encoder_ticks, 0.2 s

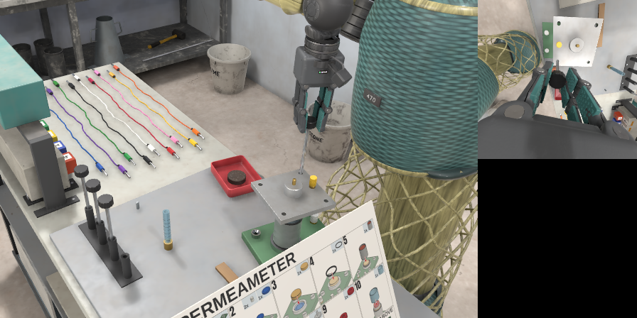R joints 113 20 92 119 -67 -89 -152, 490 114 329, 1 -1 -100, 95 -32 1, 27. Torso joints 618. Base. Camera 1047 772 840, -41 -69 -59, -87 49 4
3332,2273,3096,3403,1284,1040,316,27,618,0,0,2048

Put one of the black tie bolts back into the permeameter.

3302,2273,3071,3423,1242,1063,328,21,618,0,0,2048
